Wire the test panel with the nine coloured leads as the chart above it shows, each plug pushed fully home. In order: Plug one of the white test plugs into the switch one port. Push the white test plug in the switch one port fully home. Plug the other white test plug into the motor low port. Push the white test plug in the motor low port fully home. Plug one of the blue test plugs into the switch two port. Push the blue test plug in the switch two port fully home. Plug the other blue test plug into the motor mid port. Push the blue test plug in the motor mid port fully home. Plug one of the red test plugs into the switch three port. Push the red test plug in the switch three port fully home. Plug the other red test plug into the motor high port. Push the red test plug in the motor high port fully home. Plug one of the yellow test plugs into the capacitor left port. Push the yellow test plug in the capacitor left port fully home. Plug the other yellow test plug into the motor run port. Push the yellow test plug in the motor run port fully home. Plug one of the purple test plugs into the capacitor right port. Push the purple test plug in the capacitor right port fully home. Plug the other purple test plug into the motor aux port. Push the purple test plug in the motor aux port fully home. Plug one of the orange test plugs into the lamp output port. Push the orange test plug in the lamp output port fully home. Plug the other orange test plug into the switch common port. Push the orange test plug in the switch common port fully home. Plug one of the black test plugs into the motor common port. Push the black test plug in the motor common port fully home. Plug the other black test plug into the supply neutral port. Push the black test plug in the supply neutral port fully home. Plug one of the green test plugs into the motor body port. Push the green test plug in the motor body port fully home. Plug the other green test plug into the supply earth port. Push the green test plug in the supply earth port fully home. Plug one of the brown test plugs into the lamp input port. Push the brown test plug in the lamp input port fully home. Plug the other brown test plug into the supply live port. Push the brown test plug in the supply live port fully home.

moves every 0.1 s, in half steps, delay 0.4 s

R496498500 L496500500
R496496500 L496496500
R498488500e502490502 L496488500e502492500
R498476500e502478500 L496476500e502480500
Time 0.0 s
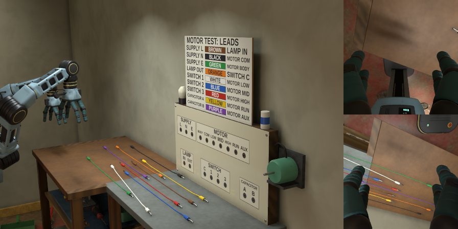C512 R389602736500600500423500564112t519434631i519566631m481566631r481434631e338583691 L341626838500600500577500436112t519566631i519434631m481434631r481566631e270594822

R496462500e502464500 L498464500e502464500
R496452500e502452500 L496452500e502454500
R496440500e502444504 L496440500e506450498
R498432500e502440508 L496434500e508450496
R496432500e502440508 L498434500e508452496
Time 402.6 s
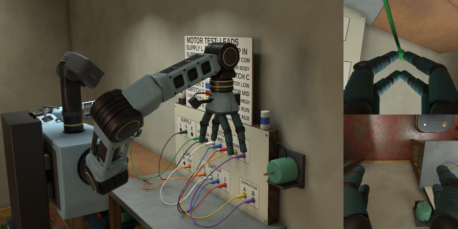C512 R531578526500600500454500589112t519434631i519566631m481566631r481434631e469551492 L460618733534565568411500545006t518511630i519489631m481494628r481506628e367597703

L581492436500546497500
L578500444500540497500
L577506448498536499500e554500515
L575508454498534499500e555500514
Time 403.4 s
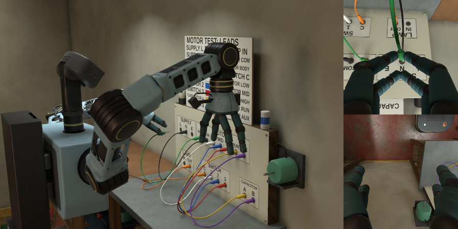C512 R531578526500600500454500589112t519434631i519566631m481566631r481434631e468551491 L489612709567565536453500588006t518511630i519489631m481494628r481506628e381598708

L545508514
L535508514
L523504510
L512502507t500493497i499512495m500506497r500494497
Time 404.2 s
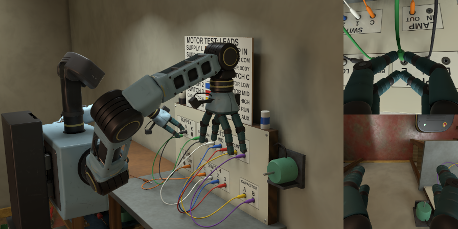C512 R531578526500600500454500589112t519434631i519566631m481566631r481434631e468551491 L506614707571565527465500594006t518511630i519489631m481494628r481506628e395598711

Li499506498
L502498501499500502500
L510498507495498506500
L516496509494498511500
L519498512
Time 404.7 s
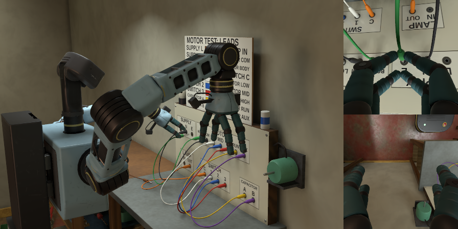C512 R531578526500600500454500589112t519434631i519566631m481566631r481434631e468551491 L507614708571565527465500594008t518512630i519488631m481493629r481507629e396598711

L520498510
L518498509
L514498508502498497500
L508500506506498489500
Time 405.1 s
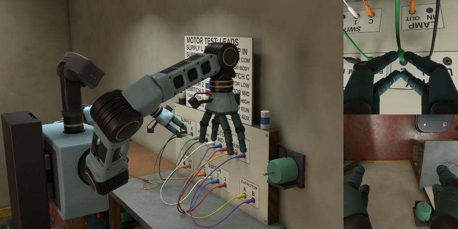C512 R531578526500600500454500589112t519434631i519566631m481566631r481434631e468551491 L509614709568568526464501593008t518512630i519488631m481493629r481507629e399598711

L503500502505500486500t500498500i500503499m500501500r500499500
L500498500506500489500t500501500i500499500m500501500r500501500
Lt500505501i500494501m500495500r500505500
Lt500507500i500492500m500493500r500507500
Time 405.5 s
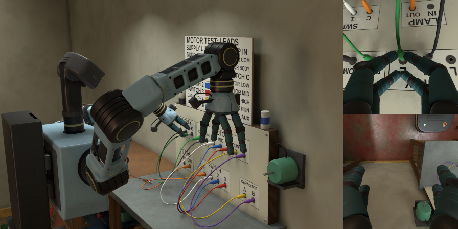C512 R531578526500600500454500589112t519434631i519566631m481566631r481434631e468551491 L512614710568569526464500593008t518512630i519488631m481493629r481507629e402598711

Li500493501m500491501r500509501
Lt500504500i500495500m500492501r500507501
Lr500505501
Lr500503501
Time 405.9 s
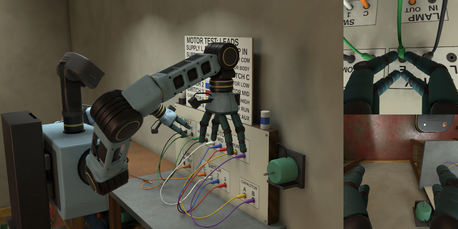C512 R530578526500600500454500589112t519434631i519566631m481566631r481434631e468551491 L512614711571564528464500593010t518513631i519487631m481491629r481509630e401599711

Lt500501501m500498501
hold
L497500500502498494500r500501500
L494502498505494486500
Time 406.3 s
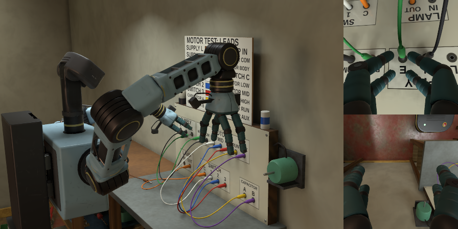C512 R531578526500600500454500589112t519434631i519566631m481566631r481434631e468551491 L512614711572564528464500593021t518518630i519481631m481482630r481517631e401599711

L488506496511492476500
L484508491514488468500
L483508490515488464500
L483506490514488465500
L487502490511492473500
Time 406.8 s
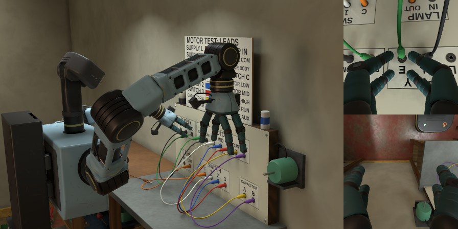C512 R531578526500600500454500589112t519434631i519566631m481566631r481434631e468551491 L512614711574560531462500592022t518519631i519481631m481481631r481519631e400599711

L492500494
L495500496503498492500
hold
hold
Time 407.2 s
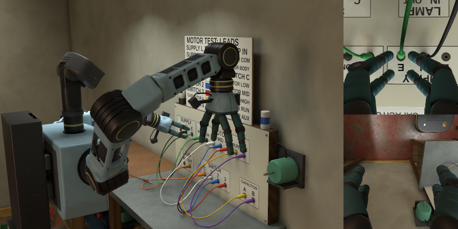C512 R531578526500600500454500589112t519434631i519566631m481566631r481434631e468551491 L510615710581542541455500589022t518519631i519481631m481481631r481519631e394602711

hold
L490502500505500494500t500494500i500505500m500505500r500495500
L486504499508500486500
L484506498509500482500t500494500i500505500m500506500
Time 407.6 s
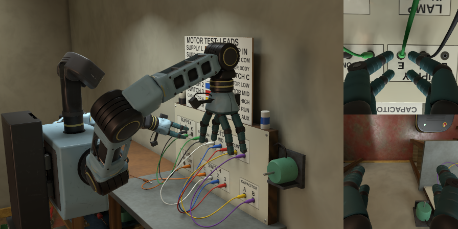C512 R531578526500600500454500589112t519434631i519566631m481566631r481434631e468551492 L509615709582537542454500589022t518519631i519481631m481481631r481519631e392602711

L488504496508500483500t500494500i500505500m500506500r500495500
L492502497508500486500t500494500i500505500m500506500r500495500
L495500496507500488500t500494500i500505500m500506500r500495500
L497500498506500489500t500499500i500501500m500506500r500495500
Lm500505500r500495500
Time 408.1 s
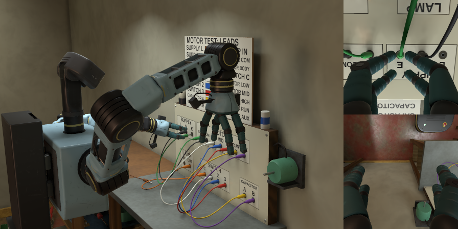C512 R531578526500600500454500589112t519434631i519566631m481566631r481434631e468551491 L508616709584531544454500589012t518513631i519485631m481485631r481515631e389603710

Li500500499r500495500
L498500499501500498500t500492497i500509496m500508496r500493497
Lt500482491i500524488m500522487r500479488
Lt500475485i500536477m500533475r500468476
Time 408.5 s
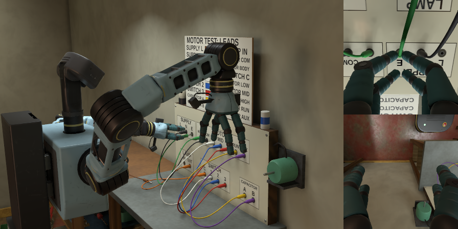C512 R531578526500600500454500589112t519434631i519566631m481566631r481434631e468551492 L507616709586523545454500589005t518509632i519488632m481492631r481509631e388604710

Lt500476485i500536476m500533475r500468476
Lt500480489i500530482m500528481r500474482
Lt500484491i500524487m500522486r500479487
Lt500488494i500519491m500517490r500485491
